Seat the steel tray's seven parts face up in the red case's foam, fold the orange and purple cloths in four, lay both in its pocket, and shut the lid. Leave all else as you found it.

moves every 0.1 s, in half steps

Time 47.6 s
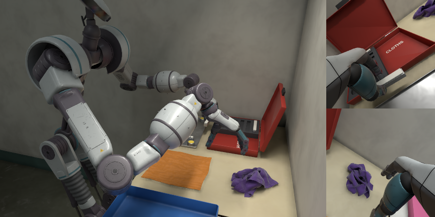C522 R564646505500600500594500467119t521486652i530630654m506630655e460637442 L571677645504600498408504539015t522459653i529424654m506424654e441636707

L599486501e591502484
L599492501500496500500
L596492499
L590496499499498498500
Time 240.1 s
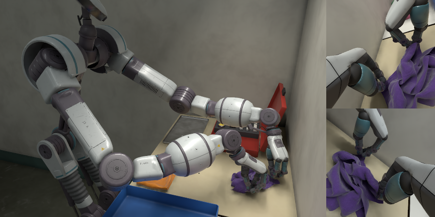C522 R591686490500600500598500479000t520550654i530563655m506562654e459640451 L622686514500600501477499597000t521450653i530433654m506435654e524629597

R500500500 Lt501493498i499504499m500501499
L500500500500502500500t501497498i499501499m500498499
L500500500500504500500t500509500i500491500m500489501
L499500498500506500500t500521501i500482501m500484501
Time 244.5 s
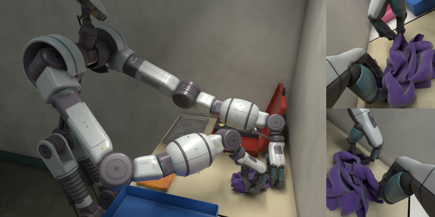C522 R591686490500600500598500479000t520550654i530563655m506562654e459640451 L622694514500600500504500600024t522463652i530420653m506417654e529618586

Lt501485497i500509498
Lt501491498i500506499m500503499
L498504501t501495499i500504500m500503500
L498506501m500503500
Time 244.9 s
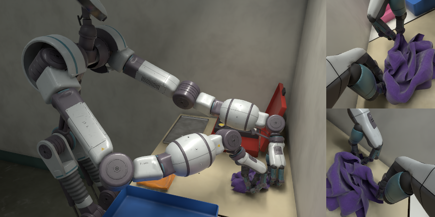C522 R591685490500600500598500479000t520550654i530563655m506562654e459640451 L622694514500600500504500600005t523451649i529429652m506421653e529618586

Lt500501501i500500501m500502501
Lt499504502i500498501
L501508502t499505502
Lt499505502i500497502
Lt499505502i500497502
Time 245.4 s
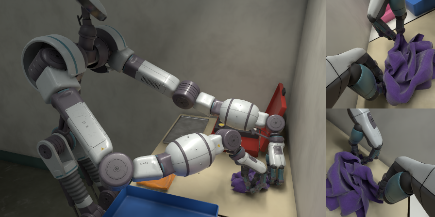C522 R591685490500600500598500479000t520550654i530563655m506562654e459640451 L622694514500600500504500600007t522453651i529429652m506423653e529618586

Lt499507502i500495502m500499501
Lt499507502i500494502
Lt499507502
L500508500t499505501i500496501m500499500
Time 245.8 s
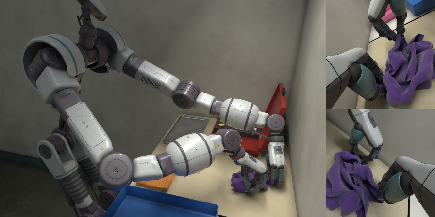C522 R591685490500600500598500479000t520550654i530563655m506562654e459640451 L622694514500600500504500600013t522457652i529427654m506422654e529618586

Lt499504501m500502500
Lt500502501i500499501m500503500
Lt500499500m500501500
Lt500493498i500504499m500501499
L501508502t501485496i500509497m500504498
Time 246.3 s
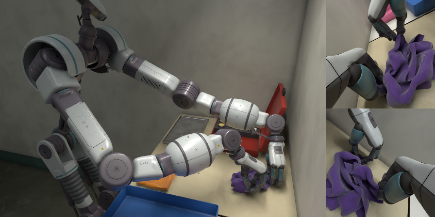C522 R591685490500600500598500479000t520550654i530563655m506562654e459640451 L622694514500600500504500600011t522456652i529427654m506424654e529618586

Lt501485496i500509497
Lt501490497
Lt501491497i500506498m500502500
L498508501i500507498
Lt501491497m500502500
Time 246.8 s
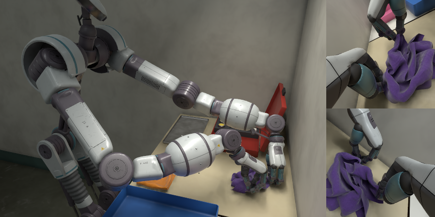C522 R591685490500600500598500479000t520550654i530563655m506562654e459640451 L622694514500600500504500600000t522450651i530431653m506429653e529618586

hold
Lt501490497i500508498
Lm500501500
hold
Lt501489496i500508497m500501500
Lt501488496i500509497m500501500
hold
Lm500501500
Li499509497
Lt501488496m500501500
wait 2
R502500499 L501504502t501487496i500510497m500501500
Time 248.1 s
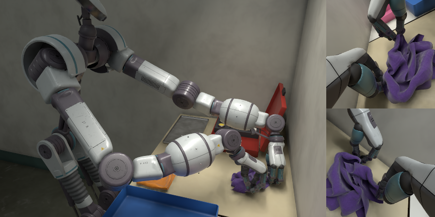C522 R591685490500600500598500479000t520550654i530563655m506562654e459640451 L622694514500600500504500600000t522450652i530431654m506432652e528618586

R502498499 L501498502501498502500
R502494499 L499486503
R500490500500498500500 L499472503500496500500t502487496i499511496m500502500
R499484503 L498458507500494500500i499512496
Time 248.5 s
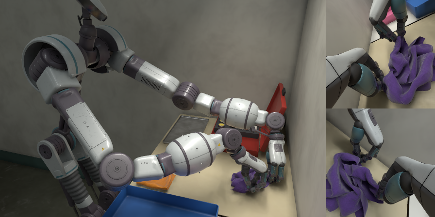C522 R591684490500600500598500480000t520550654i530563655m506562654e459640451 L622690514500600500501500600000t521447652i530430655m506433653e528620589

R499480503500496500500 L495452510500490500500
R501474502501492502500 L492452513500486500500t502487495i499513495m500502499
R497472499501488502500 L491454518500484500500i499513495m500503499
R497466499500484500500 L488454523501482502500
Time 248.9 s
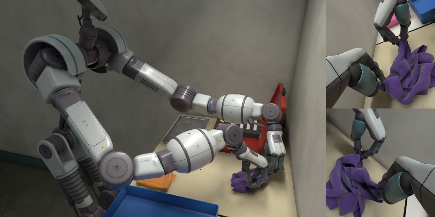C522 R591678490500600500599500486000t520550654i530563655m506562654e460637449 L620680517500600500492500600000t521447652i530431655m506433653e526627598

R497462499500480500500 L486452528501478502500
R497458499500476500500 L480454529500476500500
R498456501503476501500 L480456529500476500500
R496458501503476501500 L480456529500476500500
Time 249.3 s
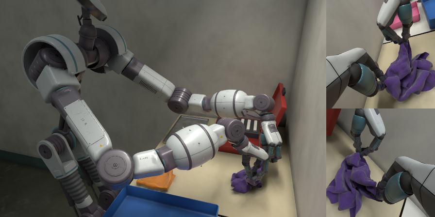C522 R591670490500600500600500502000t520550654i530563655m506562654e460633445 L616671523500600501475499597000t521447652i530431655m506434653e522634609

R496458499500476500500 L481456527498476501500
R495458497500478500500 L481458527501476502500
R494460500501478502500e504472480 L479458526501478502500
R494456502503478501500 L479456526500476500500
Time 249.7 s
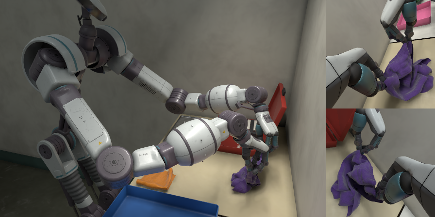C522 R590661490500600500598500518000t520550654i530563655m506563654e461629441 L612662528500600501459499591000t521447652i530431655m506434653e519638617

R494458502500478500500 L481460525500476500500
R492466502500480500500 L482468522501480502500
R494470502500484500500 L484472517501484502500
R496480501503488501500 L488480510500488500500
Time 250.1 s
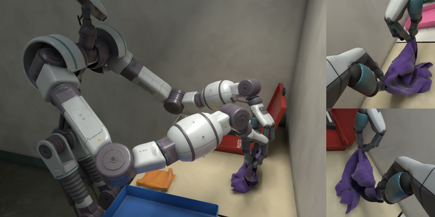C522 R588654491500600499595500530000t520550654i530563655m506563655e461624438 L609655533500600500447500585000t521447652i530431655m506434653e517641622

R498490501 L494490506
R499496498501496502500
R500498500500498500500 L501498502
hold
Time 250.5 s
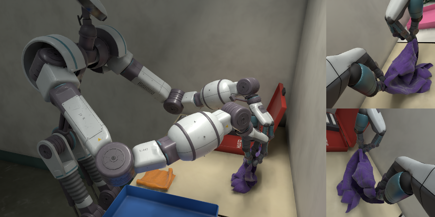C522 R588653490500600500594500533000t520550654i530563655m506563655e462623438 L608654533500600500446500584000t521447652i530431655m506434653e516641623

L500500500501498502500
L500500500
L500500500500500500500
hold
